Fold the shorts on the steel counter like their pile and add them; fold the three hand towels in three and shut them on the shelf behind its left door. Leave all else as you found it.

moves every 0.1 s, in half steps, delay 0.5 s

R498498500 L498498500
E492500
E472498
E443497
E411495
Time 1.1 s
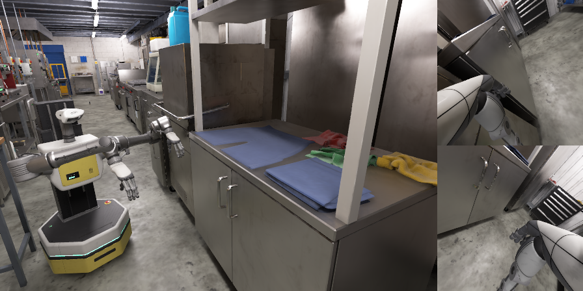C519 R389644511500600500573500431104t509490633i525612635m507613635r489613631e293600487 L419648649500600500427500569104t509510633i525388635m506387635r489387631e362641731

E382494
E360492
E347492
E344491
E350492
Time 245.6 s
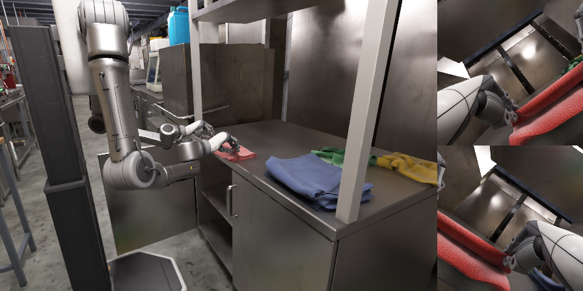C519 R514590507567562541553421532000t517540635i527556636m504555637r489551631e439565397 L489591559573561529443579477000t517461635i527446636m507445637r489448632e353565548

Rt505537482 Lt505462482
Rt505537482 Lt505462482
Rt505536483i493478490m501486492r500501500 Lt505463483i493521490m499514493
Rt502523490i496491496m502495495r500507501 Lt502476490i496510495m499505495r500493500
Rt499501498i498505499m502512500r500516501 Lt500498497i499492500m499491498r500487500
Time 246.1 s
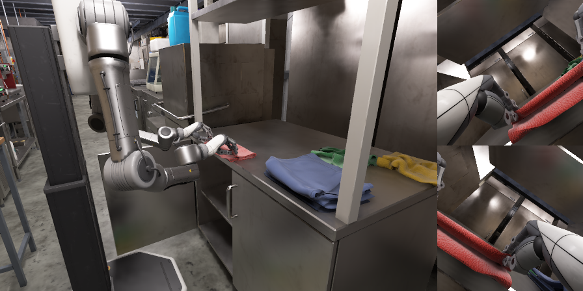C519 R512592506569559542550419530000t517540635i527556636m504555637r489551631e440565395 L487592558575559530445581479000t517461635i527446636m507445637r489448632e351564551

Rt498489500i499512500m502515499r500519500 Lt498510499i500485499m499484498r500483501
Rt498487500i499513498m500514498 Lt498513500i499483500m500486499r500490499
Rt498488500i499512498 Lt498513501i498487499m500490500r500492499
Rt499496500i500505499m500502499 Lt499504500i499496499m500497500
Li500501499
Ri500499501m500499501 Lt500498500i501502500m500501500
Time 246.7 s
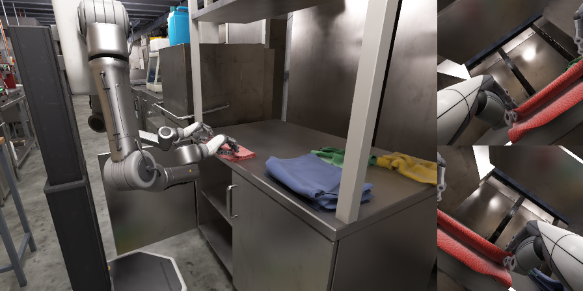C519 R512592506569559542550419530006t517540634i525561636m506563637r489563632e440565395 L487592558575559530445581479004t517459633i526439636m507439635r489438632e351564551

Rt500501500
hold
hold
hold
hold
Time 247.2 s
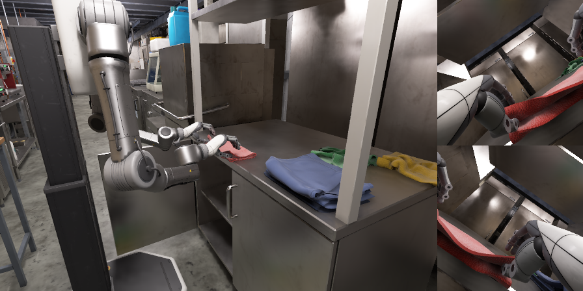C519 R512592506569559542550419530029t515528634i525573635m507572635r489572632e440564395 L487592558575559530445581479029t515472634i525427635m507427635r489428631e351564551

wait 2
R487496494 L487496494
R475492487 L477492488
R470490485 L470490485
R469490486499498497500 L470490485
R471492487 L471492486
R473492486 L473494486
R472496484 L471496486499500497500
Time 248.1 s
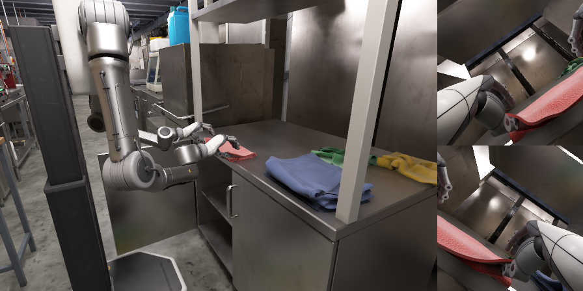C519 R511592505569559542551419530027t515529634i524572635m507572636r489572632e440564395 L485592557575559530445581479027t515471634i525427635m507428635r489428631e351564551

R472496484501500498500 L469496486500500496500e475492496
R472496484502500496500 L469496486502500496500
R473498482502500496500 L470496489502500496500
R475498483502500496500 L470498489
R476498486 L472498488502500496500
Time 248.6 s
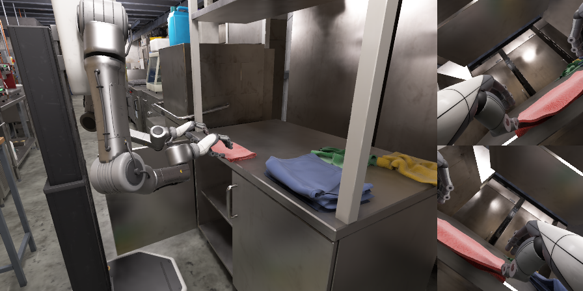C519 R503590501569559543550419531027t515529634i524572635m507572636r489572632e435563390 L478590554575559530445581479027t515471634i525427635m507428635r489428631e343563549

R485498490 L482498491
hold
L498500499
hold
hold
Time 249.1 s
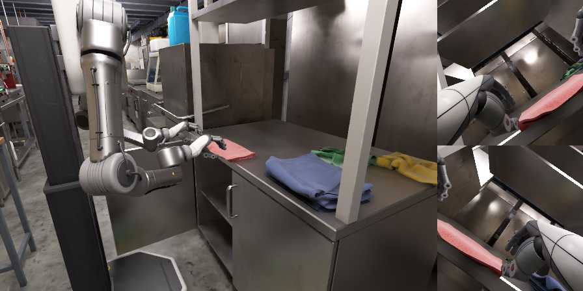C519 R496589497570556543547417530027t515529634i524572635m507572636r489572632e431562385 L470589551577556530447583479027t515471634i525427635m507428635r489428631e337560549

hold
R498506504498502504500t499497500i500503500m500504500r500504500 L504504497497496505500t499505500i500496500m500495500r500495500
R500512509495504511500t499493500i500507500m500507500r500507500 L508512493494494513500t499508500i500492500m500492500r500491500
R501514512494504513500t498491500i500510500m500510500r500510500 L511514492493492514500t498511500i500490500m500490500r500489500
R501514512494504513500t498490500i500510500m500510500r500511500 L509514491495492515500t498511500i500489500m500490500r500489500
R499516511493504514500t498489500i500510500m500510500r500511500 L508516493495492515500t498511500i500489500m500489500r500490500
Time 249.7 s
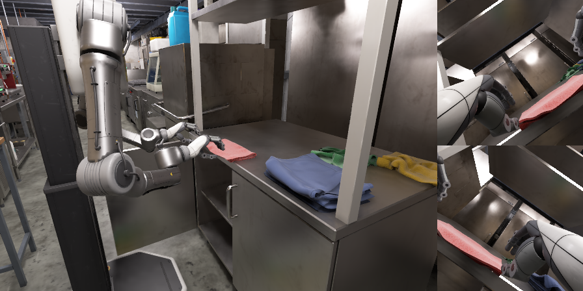C519 R495589496570556543547417530027t515529634i524572635m507572636r489572632e430561384 L468589550577556531448583480027t515471634i525427635m507428635r489428631e335560549

R502516510493504514500t499491500i500508500m500508500r500508500e467508526 L510514494494492513500r500493500
R508514511494502513500e476508526 L514514498494494513500e520508447
R516516513494500513500 L520516505493498514500e523508467
R521516511491500513500 L521516511493500514500e529510479
R523516512491500513500 L523516512494500513500e530510486
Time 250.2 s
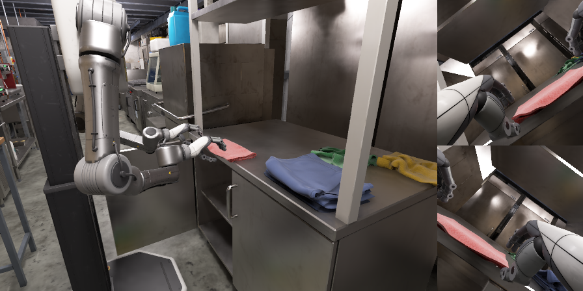C519 R496593498567564539555423532047t513519634i524583636m507583636r489583632e426563388 L470593549570565532441576473050t513482634i525416635m507416635r489415631e336562538

R523512512495500509500 L523512512495500509500e529510508
R524506514 L525508513e529508531
R525506513 L525508513e529506544
R525504513 L525504513e528504547
R514502507 L514502507e516502530
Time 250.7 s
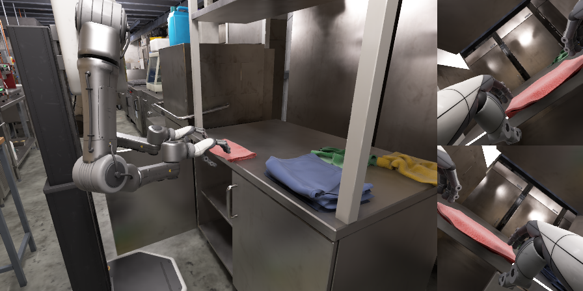C519 R499598501558574533565433536064t512511634i524591636m507591636r489591632e421565396 L474598549559575529433566466064t512489634i525409635m507409635r489408631e342564526

Le506502510
L496498498
hold
hold
R500498500
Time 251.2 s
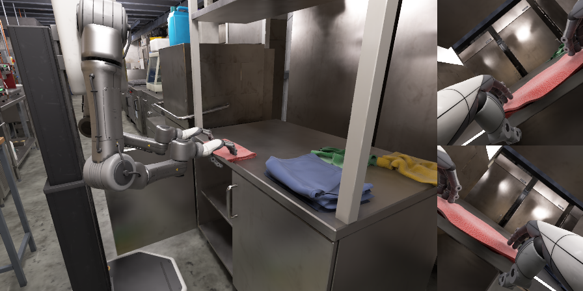C519 R506601505555577532567437538064t512511634i524591636m507591636r489591632e425567401 L482601553556578528430563465064t512489634i525409635m507409635r489408631e350566534

R500498500
hold
L498498499
hold
hold
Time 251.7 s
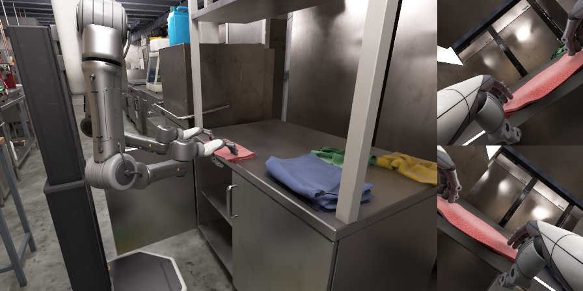C519 R506601505555577532567436538064t512511634i524591636m507591636r489591632e425567401 L482601553556578528430563465064t512489634i525409635m507409635r489408631e350567536

R500506500 L500506500
R500512500499500502500 L500512500
R500514500497500501500 L500514500
R500512500 L500512500
R498508499
L498504499i499501501
hold
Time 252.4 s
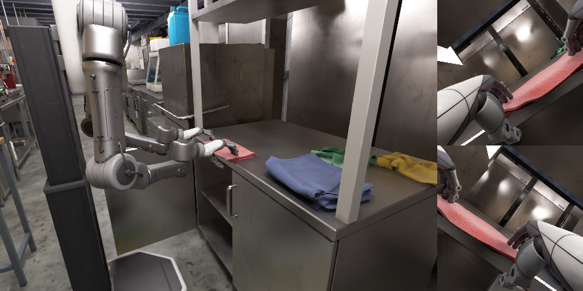C519 R506602505555577531567437538064t512511634i524591636m507591636r489591632e426567401 L482602553556578528430563465064t512489634i525409635m507409635r489408631e351567536

Rm500499499 Lm499502501
Ri501499500
L500502500
Li500502500m500502500
hold
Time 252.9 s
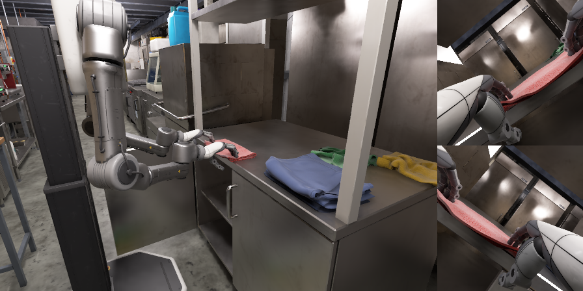C519 R506604505555578531567437538065t512511634i525592635m507592636r489592632e426567402 L482604553557577528431563465066t512489634i525408635m507408635r489408631e351567537

R498502499i500498500 Lm500502500
hold
Rm500498501 Lm500503499
Li500502499
hold
Rm500498500
R498504499
Ri499498500 Lm500503500
Li500503501
Ri500497500m499497500
R497502496i500497500 L495502497
R494502495 L491502495
R489502495 L491502495
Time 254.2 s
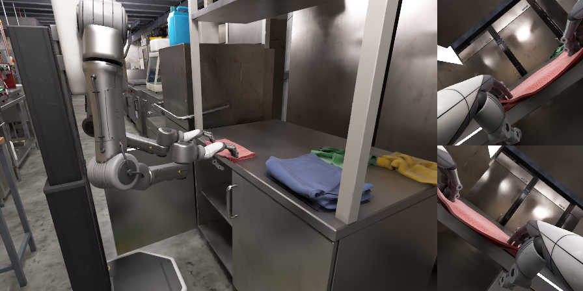C519 R506605505555578531567437538065t512510634i525592635m507592636r489592632e426567402 L483604553557577528431563465065t512490634i525408635m506409635r489408631e351567537

R489502495m500497499 L489504495m500503501
R489502495 L489502495
R489502495 L489502495m500504500
R489502495i500497500 L489504495
R490502493 L489504495i501503500
Ri500497500m501497500
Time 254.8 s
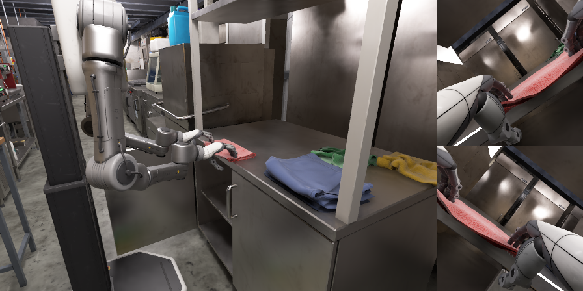C519 R505604505555578531567437538065t512510634i525592635m506592636r489592632e426567401 L481604553557577528431563465065t512490634i525409636m506408635r489408631e350567537

hold
hold
Li500503499m500504499
Ri500497500
Rm500497500r500499500 Lt500499500i499503500r500501500
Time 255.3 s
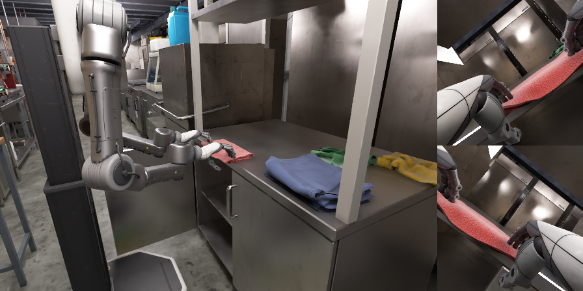C519 R503604503555578531567437538065t512510634i525591635m506591635r489592632e424567400 L479604551557577528431563465065t512490634i525409636m507408636r489408631e348566537

R500502500t501504500i500495500m500495500r500496500 L499500502t501495500i499505500m500505500r500505500
R502500501r500495500 L501498503i500506500
R502498501t501504500i500495500m500495500r500495500 L504498502t501495500m500505500r500505500
R502496501t501504500i500495500m500495500r500495500 L504498502t501496500i500505500m500505500r500505500
R504496502t501504500i500495500m500495500r500495500 L504498502t501496500i500505500m500505500r500505500
R504496502t501504500i500495500m500495500r500495499 L504496502t501496500i500505500m500505500r500505500
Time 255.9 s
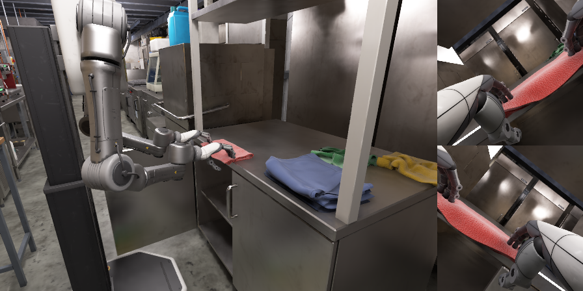C519 R503604503555577531567437538064t512511634i525591635m507591635r489591632e424567400 L479604551557577528431563465064t512489634i525409635m507409635r489409631e348566537

R504496502t501504500i500495500m500495500r500494499 L504496502t501497500i500505500m500505500r500505500
R504496502t501504500i500495500m500495500r500495500 L504496502t501497500i500504500m500505500r500505500
R504496502t501504500i500495500m500495500r500495500 L504496502t501497500i500504500m500505500r500505500
R502496501t501504500i500495500m500495500r500495500 L504496502t501497500i500504500m500504500r500505500
R502496501t501504500i500495500m500495500r500495500 L504496502t501497500i500504500m500505500r500505500
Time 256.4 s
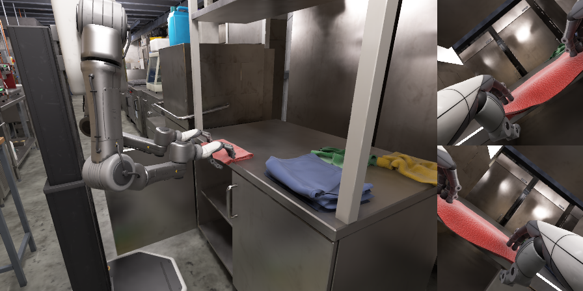C519 R504603504555578531567437538052t513517634i525585635m507585635r489584632e424567400 L480603552557577528431563465050t513482634i525416635m507415635r489416631e349566536

R504496502t501504500i500494500m500495500r500495500 L504496502t501497500i500504500m500504500r500505500
R504496502t501504500i500494500m500495500r500495500 L502496501t501497500i500504500m500504500r500505500
R504496502t501504500i500494500m500495500r500495500 L502496501t501497500i500504500m500504500r500505500
R504494502t501504500i500493500m500495500r500495500 L504496502t501497500i500504500m500504500r500506500
R502494501t501504500i500493499m500495500r500494500 L504494502t501497500i500504500m500505500r500506500e505500512
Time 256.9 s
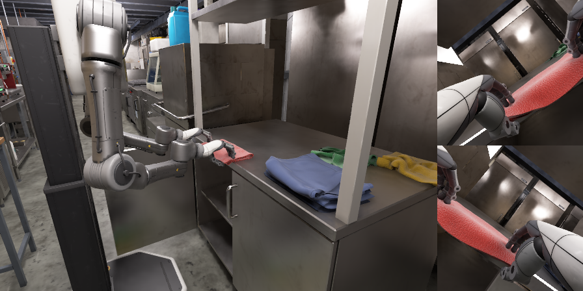C519 R505602505555578531568437538039t514523634i525579636m507578635r489576631e424567401 L481602553557578528431563465039t514477634i525422635m507422635r489424631e350566536

R502496501t501504500i500493499m500495500r500494500 L504494502t501496500i500504500m500504500r500506500e506500514
R504496502t501504500i500493500m500494500r500494500 L504494502i500504500m500505500r500506499e505500507
R504494502t501504500m500494500r500494499 L504494502t501496500i500504500m500505500r500507499e505500507
R502494501t501505500i499493500m500494500r500494499 L504494502t501496500i500504500m500505500r500506500e506500514
R502496501t501505500i499492499m500494499r500494500 L503494504t501496500i500504500m500505500r500505500e506500514
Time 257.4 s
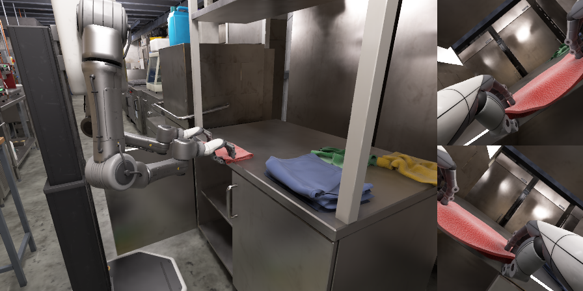C519 R507601505555578531568437538026t515529634i525571636m507571635r489569632e425567402 L483601553556578528431563465029t515473634i525428635m507428635r489431632e351567535

R503496504t501506500i499491499m500493499r500495500 L502496501t501496500i500505500m500505500r500506500e504500506
R502496501t501507499i500491498m500493499r500494500 L500496500t501495500i500505500m500505500r500506499e504500502
R500498500t501503499i500494499m499493499r500494499 L500498500t501495500i499505500m500506500r500507499
Ri499497499m499492499r500494499 Lt501494500i499506500m500506500
Rt501510498i498494498m499496498 Lt500497500i499507500m499507499
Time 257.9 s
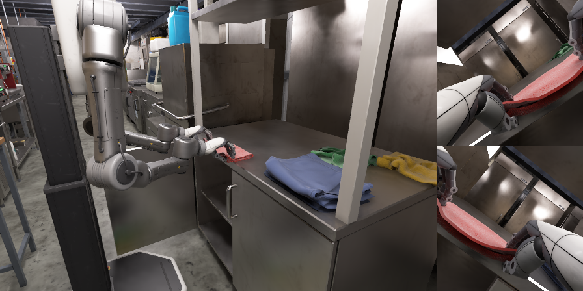C519 R508599506555578531568437538014t516533635i525563637m507564636r489560631e425567403 L484599554556578528431563465018t516468634i525434635m507434635r489440632e352567539

Rt503525493i497487495m500494496 Li500508499m499503498
Rt505537486i496480491m500491494 Li500509498
Rt505540482i495478489m499488493r500493497 Lt502483495i498509496m500507497
Rt505538482i497477489 Lt504470489i496515493m500511496
Rt505538483m499488494 Lt505459482i495521490m499514494
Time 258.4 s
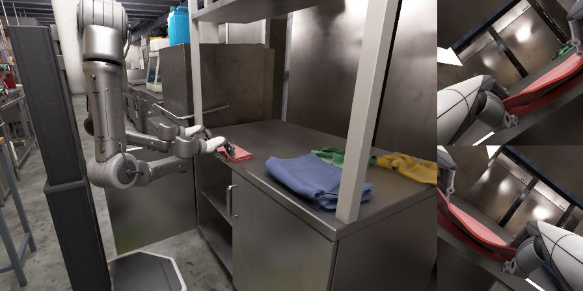C519 R508599506555578531568437538012t515531635i525559637m506558637r489554632e426567403 L484599554556578528431563465012t516467635i525439637m507439637r489446632e352567540

Rt505537483i496478490 Lt505461483i495521490
Rt505538483m500487494 Lt505462483
Rt505538483 Lt505463483i496522490
Rt505538483i495477490m499486494 Lt505463483
Rt505538482 Lt505463483
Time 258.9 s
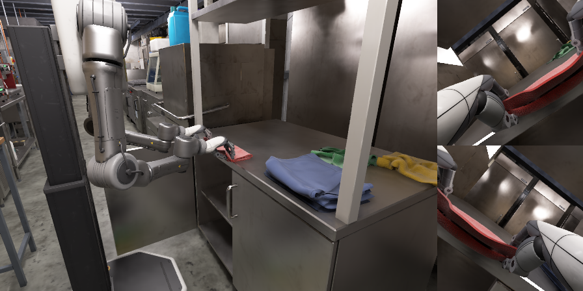C519 R508599506555578531567437539006t516537635i524557636m506560636r488552632e426567403 L484599554557578528431563465007t516465635i525443636m507440636r489447632e352567540

Rt505539482 Lt505462482m500514493
Rt505540482m498486493 Lt505462482i496523489
Rt505540482i493478490 Lt505462482
Rt505540482 Lt505462482
Rt505540482m500485493 Lt505462482m499515493
Rt505541481i493479490 Lt505462482
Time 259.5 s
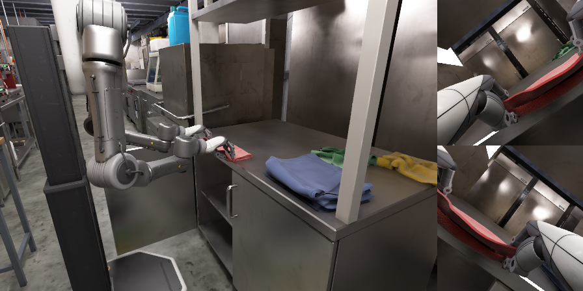C519 R508598506555578531568437538005t516536635i526556636m507559637r488552632e426567403 L484598554557578528431563465005t516463635i524443636m506440636r489447632e352567540

Rt505541481 Lt505462482
Rt506541482m499485493 Lt505462482i496523489
Rt506541482 Lt505462482
R500490500498500504500t506541481 L499490502500498504500t505462482
R503476499496500507500t506541481 L501474503498498508500t505462482
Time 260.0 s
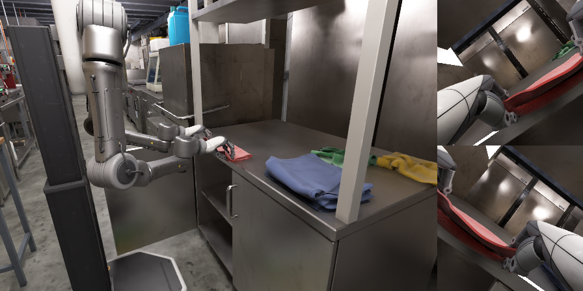C519 R508598506555578531568437538005t516536635i526554636m506559637r488552632e425567403 L484598554557578528431563465005t516463635i524443636m505441636r489447632e352567540

R504466500495500509500t506541481i493478489 L503466504495498511500t505462482
R504460500495500509500t506541481 L502462501495500511500t505462482
R503458499494500508500t506541481 L502460501495500509500t505462483
R503460499494500508500t506541481 L502460501497500510500t505462483
R502462501495500509500t506541481 L502460501497498510500t505462482
R502462501495500509500t506541481 L502462501495498509500t505462482
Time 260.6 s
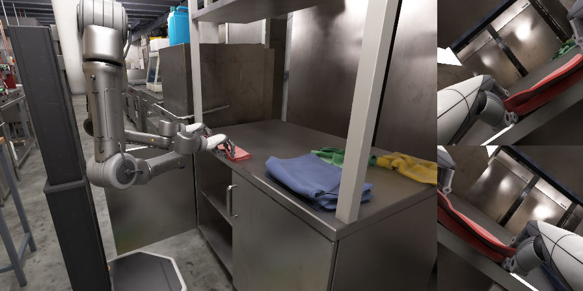C519 R509596506552580530570440539005t516536635i526555636m507559637r488551631e425568404 L485595555553580527428560464004t516462635i525443636m505442636r489447632e353567538

R501474498495500506500t506541481 L502474501496500507500t505462482
R501488498t506542481 Lt505462482
Rt506542481e511500496 L498496499t505462482
Rt506542481 Lt505462482
Rt506542481 Lt505462482
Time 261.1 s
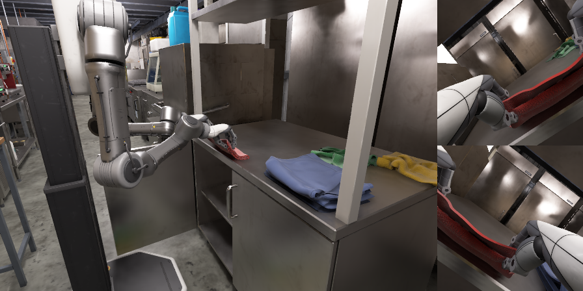C519 R509585507545585526575448542005t516536635i526555636m507558637r488551631e428568406 L485585555546586524424552461004t516463635i525443636m505442636r489448631e356567542

Rt506541481 Lt505462482
Rt506541481 Lt505462482
Rt506541481 Lt505462482 B494499506
Rt506541481 Lt505462482 B482495518
Rt506541481 Lt505462482 B468491531
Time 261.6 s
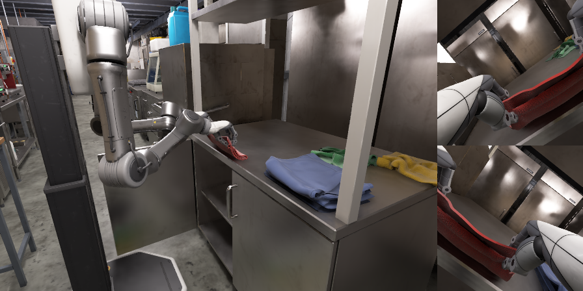C519 R510583507543587525576450543005t516536636i526555636m507558637r488551631e431568406 L486583555544587523422550461004t516463635i525443636m505442636r489448631e358567543

Rt506541481 Lt505462482 B456488543
Rt506541481 Lt505462482 B448485551
Rt506541481 Lt505462482 B444484555
Rt506541481 Lt505462482i494522490 B445484554
Rt506541481 Lt505462482 B450486549
Rt506541481 Lt505462482 B460489540
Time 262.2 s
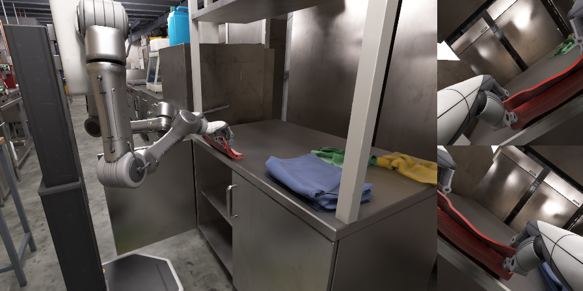C519 R503584509541587526574451547005t516536636i526555636m507558637r488551631e429568403 L476584556542587525424549457004t516463635i525444636m505442636r489448631e348567537

Rt506541481 Lt505461482 B473493527
Rt506541481 Lt505461482m501514493 B488497512
Rt506541481 Lt505461482
Rt506541481 Lt505461482
Rt506541481 Lt505461482
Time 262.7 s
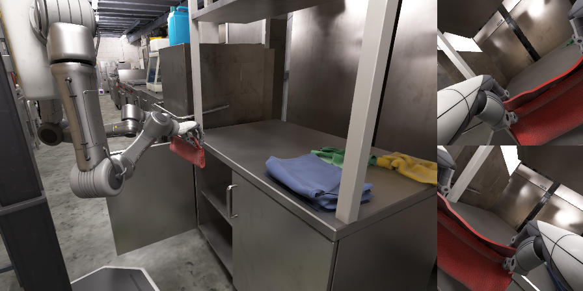C519 R471583508536587534563450559004t516536635i526555636m507558637r488550631e420568392 L436583549537587533434550444004t516463635i526445636m505442636r489448631e316567508

Rt506541481 Lt505461482
Rt506541481 Lt505461482
Rt506541481 Lt505461482
Rt506541481 Lt505461482
Rt506541481 Lt505461482
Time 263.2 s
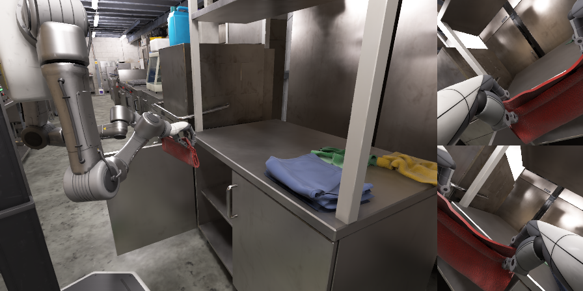C519 R464584508534587536560450563004t516536635i526555636m507558637r488550631e418568389 L427584548536587534437549440003t516463635i527445636m506442636r489448631e308567500

Rt506541481 Lt505461482
Rt506541481 Lt505461482
Rt506541481 Lt505461482
Rt506541481 Lt505461482
Rt506541481 L499498499t505461482
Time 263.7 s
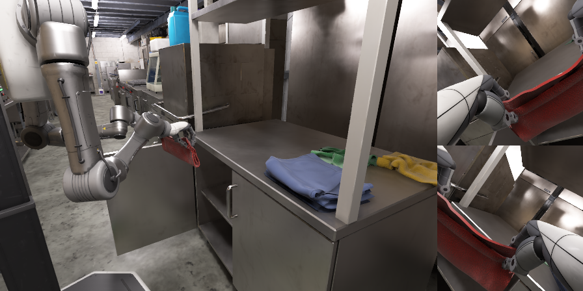C519 R464583508534587536560450562004t516536635i526555636m507558637r488550631e418568389 L427583547536587534437550440003t516463635i527445636m506442636r489448631e308567500

Rt506541481 Lt505461482
R499498499t506541481e503510503 Lt505461482e503510506
Rt506541481e506518503 Lt505461482e504518507
R499496499t506541481e509522505 Lt505461482e504524507
Rt506541481e509524505 L499496499t505461482e506524508
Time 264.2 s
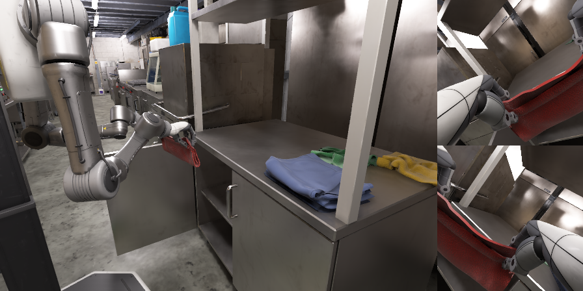C519 R464583508534587536560450562004t516536635i526555636m507558637r488550631e418568389 L427583547536587534437550440003t516463635i527445636m506442636r489448631e308567500

Rt506541481e510528507 Lt505461482e506528511
Rt506541481e512532508 Lt505461482e507532513
Rt506541481e513536510 Lt505461482e510536512
Rt506541481e513538512 Lt505461482e513538512
Rt506541481e512540514 Lt505461482e515540514
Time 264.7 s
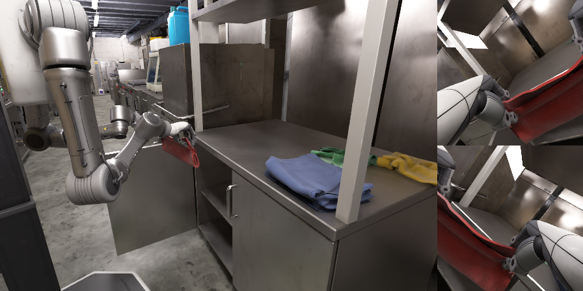C519 R464583508534587536560450562004t516536635i526555636m507558637r488550631e419571390 L427583547536587534437550440003t516463635i527445636m506442636r489448631e309570500

Rt506541481e513540515 Lt505461482e516542515
Rt506541481e513542518 Lt505461482e517542514
Rt506541481e513542518 Lt505461482e520542514
Rt506541481e513542521 Lt505461482e522542515
Rt506541481e515542522 Lt505461482e523542516
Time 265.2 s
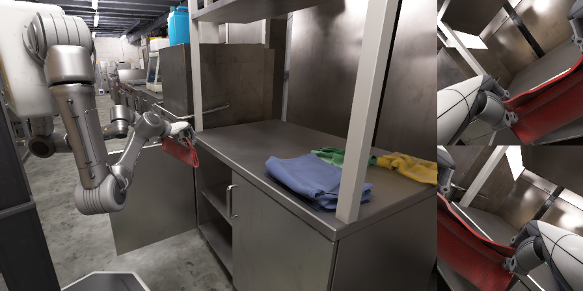C519 R464583508534587536560450563004t516536635i526555636m507558637r488550631e421580392 L427583547536587534437550440003t516463635i527445636m506442636r489448631e311579503

Rt506541481e513542524 Lt505461482e524542515
Rt506541481e513540524 Lt505461482e526542513
Rt506541481e513540527 Lt505461482e527540515
Rt506541481e515538528 Lt505461482e529540516
Rt506541481e516538529 L500498500t505461482e530540518
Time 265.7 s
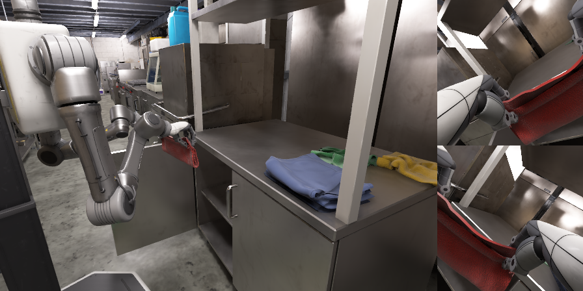C519 R464583508534587536560450563004t516536635i526555636m507558637r488550631e424591396 L427583547536587534437550440003t516463635i527445636m506442636r489448631e315591506

Rt506541481e515538528 Lt505461482e532538516
Rt506541481e513532527 Lt505461482e529532513
R499500499t506541481e510524521 Lt505461482e523526511
Rt506541481e509520517 Lt505461482e519520509
Rt506541481e506516514 L497500497t505461482e514516508
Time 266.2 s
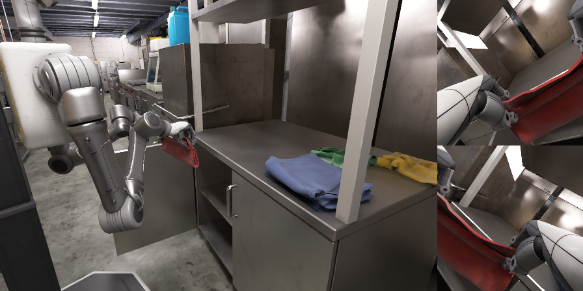C519 R464583508534587536560450562004t516536635i526555636m507558637r488550631e427602403 L427583547536587534437550440003t516463635i527445636m506442636r489448631e322602510

Rt506541481 Lt505461482e510512507
Rt506541481 L499500499t505461482
Rt506541481 Lt505461482
Rt506541481 Lt505461482
Rt506541481 Lt505461482
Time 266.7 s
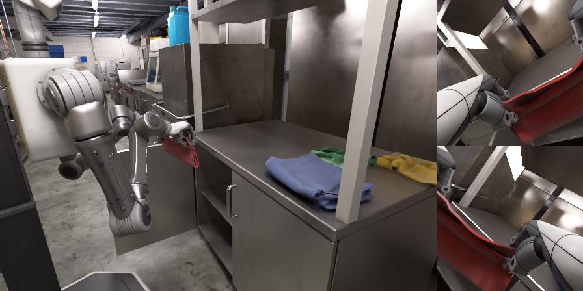C519 R464583508534587536560450562004t516536635i526555636m507558637r488550631e430610409 L427583547536587534437550440003t516463635i527445636m506442636r489448631e328610513

Rt506541481 Lt505461482
Rt506541481 Lt505461482
Rt506541481 Lt505461482
Rt506541481 Lt505461482
R500502497t506541481 L499502499t505461482
R500508497t506541481e503510500 L499508499t505461482e501512501
R499516499t506541481e504520501 L499516499t505461482e503520503
R499522499t506541481e504526504 L499522499t505461482e503526503
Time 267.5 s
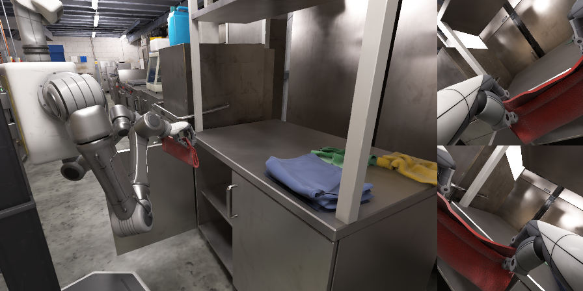C519 R464583508534587536560450563004t516536635i526555636m507558637r488550631e430612411 L427583547536587534437549440003t516463635i527445636m506442636r489448631e330611514

R499528499t506541481e504530501 L499526499t505461482e503530503
R499534499t506541481e503536500 L499534499t505461482e501536501
R500540497t506541481e501540499 L499540499t505461482e499540501
R500546497t506541481e500542494 L499546499t505461482e496542499
R499550499t506541481e498542493 L499550499t505461482e493542496
R499546499t506541481e500542494 L499546499t505461482e494542497
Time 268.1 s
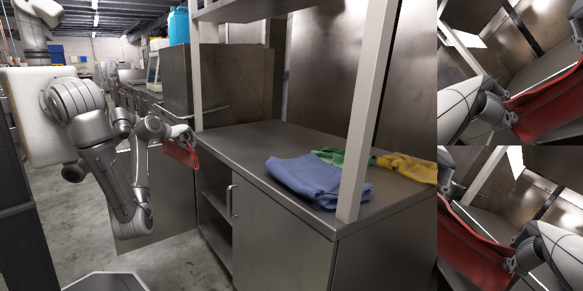C519 R464587508534587536560450563004t516536635i526555636m507558637r488550631e430615411 L427587547536587534437549440003t516463635i527445636m506442636r489448631e330615514

R499540499t506541481e501540499 L497540500t505461482e499540501
R499538499t506541481e503540500 L499538499t505461482e500540503
R499538499t506541481e503540500 L499538499t505461482e501540501
R500540497t506541481e503540500 L499540499t505461482e501540501
R500540497t506541481e501542499 L499540499t505461482e500540500
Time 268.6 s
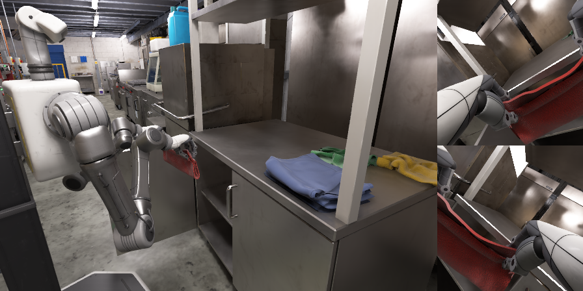C519 R464599508534587536560450562004t516536635i526555636m507558637r488550631e430626410 L427599547536587534437549440003t516463635i527445636m506442636r489448631e329626513

R499538499t506541481e501540501 L499538499t505461482e501540501
R499538499t506541481e500540500 L499538499t505461482e500540503
R499538499t506541481e503540500 L500538500t505461482e500540503
R499538499t506541481e503540500 L500538500t505461482e501540501
R499538499t506541481e503540500 L499536499t505461482e501540501
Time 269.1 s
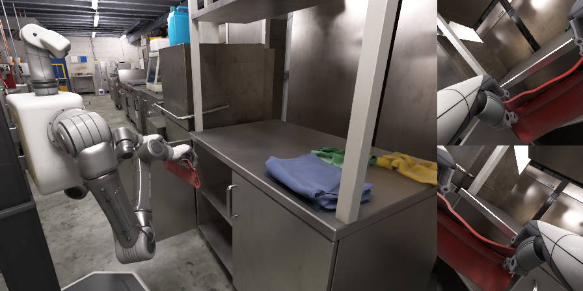C519 R464610508534587536560450562004t516536635i526555636m507558637r488550631e430637410 L427610547536587534437549440003t516463635i527445636m506442636r489448631e328637513

R500538497t506541481e503540500 L499538499t505461482e501540501
R500540497t506541481e501540499 L499542499t505461482e499542501
R499540499t506541481e501542499 L499540499t505461482e499542501
R499538499t506541481e501540501 L497538500t505461482e501540501
R499538499t506541481e501540501 L497538500t505461482e501540501
